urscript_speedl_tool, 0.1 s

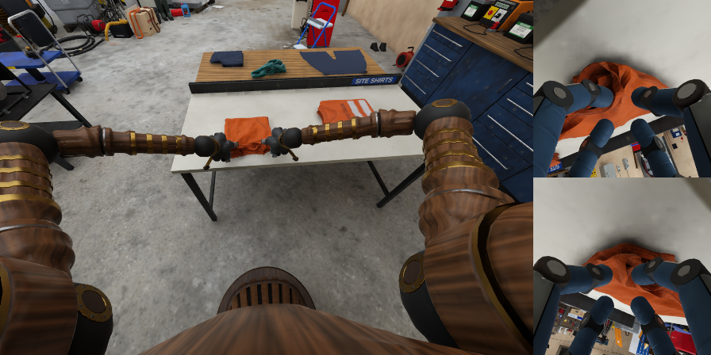R 34 682 699, -25 72 64, -97 -22 -12, 36, tips 0 -28 179, 27 0 179, 0 28 179, -27 0 179. L -209 684 667, 9 72 68, -97 23 -12, 35, tips 0 27 179, 27 0 179, 0 -27 179, -28 0 179. Base. Head -5 55. Camera 761, 0 82 57, 100 0 0

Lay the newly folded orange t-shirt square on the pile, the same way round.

speedl(in_tool([-0.033, -0.004, -0.031, 0.07, 0.29, -0.05]), a=5) # right
rq_move(203) # right
set_thumb([0.000, 0.000, 0.000]) # right
set_index([0.000, 0.000, 0.000]) # right
set_middle([0.000, 0.000, 0.000]) # right
set_ring([0.000, 0.000, 0.000]) # right
speedl(in_tool([-0.029, 0.007, -0.035, -0.08, 0.26, 0.08]), a=5) # left
rq_move(203) # left
set_thumb([0.000, 0.000, 0.000]) # left
set_index([0.000, 0.000, 0.000]) # left
set_middle([0.000, 0.000, 0.000]) # left
set_ring([0.000, 0.000, 0.000]) # left
set_base([0.000, 0.000, 0.00])
set_head([0.00, 0.00])
